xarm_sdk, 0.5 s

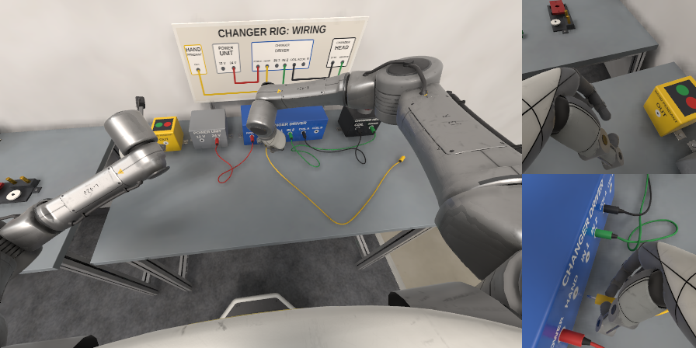R 706 -97 49, 49 35 -80, -7 -90 -43, 0, tips 18 39 122, 19 63 123, 7 49 67, -11 47 60. L 623 275 145, 52 -27 -81, -9 -96 26, 10, tips 17 -32 122, 18 -70 123, 7 -47 80, -11 -43 71. Base. Head -7 53. Camera 130 -7 627, 60 -7 -80, -12 -99 0
right.set_servo_cartesian([706.1, -97.1, 49.3, -151.7, -24.3, -16.9])
right.set_gripper_position(1)
right.move_thumb(17.9, 39.5, 122.0)
right.move_index(18.9, 62.5, 123.4)
right.move_middle(7.1, 49.1, 66.9)
right.move_ring(-11.1, 47.3, 59.6)
left.set_servo_cartesian([623.2, 274.8, 145.0, 161.9, -31.6, 4.6])
left.set_gripper_position(83)
left.move_thumb(16.6, -32.1, 122.3)
left.move_index(18.3, -69.8, 123.4)
left.move_middle(6.9, -47.0, 80.0)
left.move_ring(-11.0, -43.1, 71.0)
base.move(0.0, 0.0, 0.0)
head.move(-6.9, 52.9)

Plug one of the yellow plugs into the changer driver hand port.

right.set_servo_cartesian([718.4, -99.0, 49.3, -151.6, -24.2, -14.1])
right.set_gripper_position(0)
right.move_thumb(18.9, 51.5, 116.9)
right.move_index(21.2, 50.6, 117.3)
right.move_middle(7.2, 49.1, 67.4)
right.move_ring(-11.0, 47.3, 59.4)
left.set_servo_cartesian([623.3, 274.4, 145.1, 162.0, -31.6, 4.5])
left.set_gripper_position(81)
left.move_thumb(16.8, -32.5, 121.9)
left.move_middle(6.8, -47.3, 79.4)
left.move_ring(-11.0, -43.1, 71.1)
